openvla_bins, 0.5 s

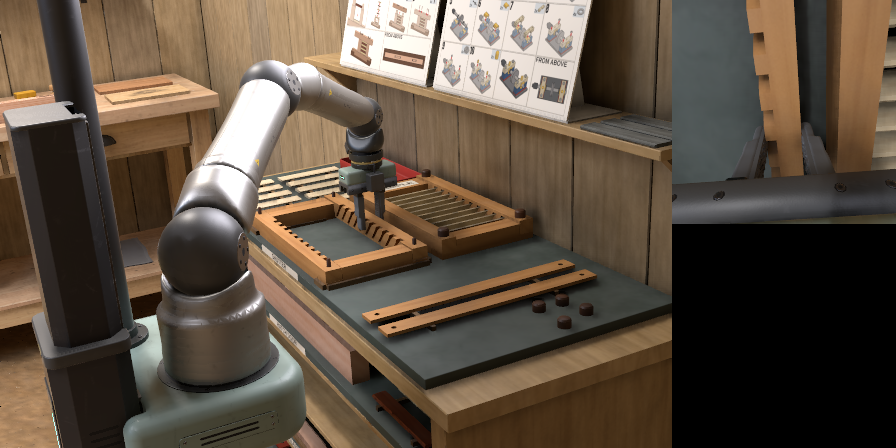R 72 -5 1806, 8 94 33, 91 -20 37, 32. Base. Camera 640, -8 -94 -33

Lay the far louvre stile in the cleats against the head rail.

128 131 129 128 128 128 101 128 128 128
